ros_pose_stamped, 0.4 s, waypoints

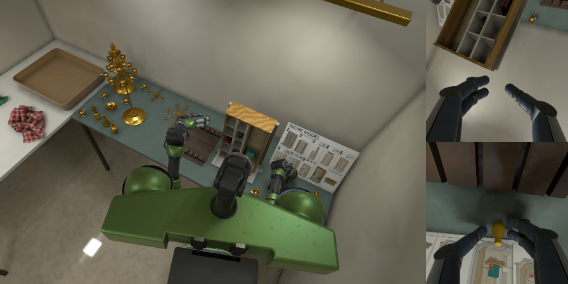R 595 -404 823, 32 -12 -94, 15 99 -7, 33, tips 0 -25 145, 12 24 147, -12 24 147. L 609 128 1263, 72 -64 -28, 56 76 -33, 27, tips 0 23 146, 12 -21 147, -12 -21 147. Base. Camera -217 35 2276, 56 2 -83, 14 -99 6
right_pose: {position: {x: 0.5947, y: -0.4039, z: 0.8232}, orientation: {x: 0.071, y: 0.983, z: -0.048, w: 0.164}}
right_gripper: {position: 0.0328}
right_thumb: {thumb_x: 0.0000, thumb_y: -0.0254, thumb_z: 0.1452}
right_index: {index_x: 0.0115, index_y: 0.0244, index_z: 0.1466}
right_middle: {middle_x: -0.0115, middle_y: 0.0245, middle_z: 0.1466}
left_pose: {position: {x: 0.6090, y: 0.1275, z: 1.2628}, orientation: {x: 0.151, y: 0.784, z: -0.309, w: 0.517}}
left_gripper: {position: 0.0268}
left_thumb: {thumb_x: 0.0000, thumb_y: 0.0225, thumb_z: 0.1460}
left_index: {index_x: 0.0115, index_y: -0.0214, index_z: 0.1472}
left_middle: {middle_x: -0.0115, middle_y: -0.0213, middle_z: 0.1467}
base: {forward: 0.0000, left: 0.0000, turn_left: 0.000}

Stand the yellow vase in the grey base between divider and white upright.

right_pose: {position: {x: 0.5950, y: -0.4038, z: 0.8234}, orientation: {x: 0.070, y: 0.983, z: -0.048, w: 0.165}}
right_gripper: {position: 0.0224}
right_thumb: {thumb_x: 0.0000, thumb_y: -0.0199, thumb_z: 0.1452}
right_index: {index_x: 0.0115, index_y: 0.0180, index_z: 0.1466}
right_middle: {middle_x: -0.0115, middle_y: 0.0181, middle_z: 0.1466}
left_pose: {position: {x: 0.6091, y: 0.1275, z: 1.2626}, orientation: {x: 0.151, y: 0.784, z: -0.309, w: 0.517}}
left_gripper: {position: 0.0270}
left_thumb: {thumb_x: 0.0000, thumb_y: 0.0226, thumb_z: 0.1459}
left_index: {index_x: 0.0115, index_y: -0.0215, index_z: 0.1471}
left_middle: {middle_x: -0.0115, middle_y: -0.0218, middle_z: 0.1468}
